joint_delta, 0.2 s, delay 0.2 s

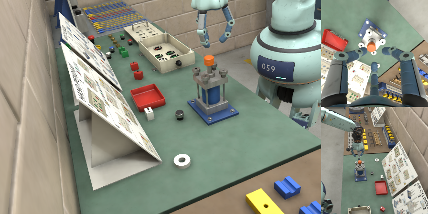R joints 4 10 109 0 57 -76, 428 -30 243, -1 0 -100, 32 95 0, 41, tips 0 -28 147, 25 14 146, -25 14 146. Torso joints 313. Base. Camera 1045 455 546, -52 -65 -55, -71 69 -15

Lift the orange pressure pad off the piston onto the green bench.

R499505507496486504501t500500500i500500500m500500500 B500500500
